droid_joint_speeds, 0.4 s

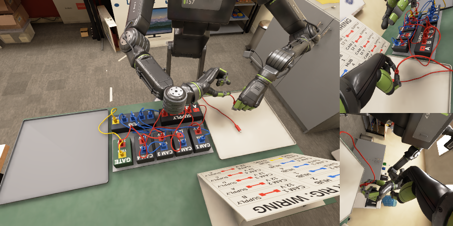R joints 59 8 -56 54 134 -92 -153, 454 97 223, -5 94 -33, -95 6 29, 13, tips 15 27 124, 15 67 125, 6 43 74, -10 41 66, -22 39 59. L joints 30 54 -43 116 57 -57 19, 437 176 99, -7 -15 -99, -86 51 -2, 2, tips 17 -35 106, 18 -58 108, 7 -45 63, -10 -43 56, -22 -42 51. Torso joints 429. Base. Camera 856 -102 625, -57 1 -82, -6 100 5

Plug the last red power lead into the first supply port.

[0.00, 0.00, 0.00, 0.00, 0.00, 0.00, 0.00, 0.86, 0.000, 0.000, 0.000, 0.000, 0.000, 0.000, 0.000, 0.000, 0.000, 0.000, 0.000, 0.000, 0.000, 0.000, 0.000, -0.22, -0.19, 0.12, 0.16, -0.50, -0.09, 0.91, 1.00, 0.000, 0.000, 0.000, 0.000, 0.000, 0.000, 0.000, 0.000, 0.000, 0.000, 0.000, 0.000, 0.000, 0.000, 0.000, 0.000, 0.000, 0.000, 0.000]
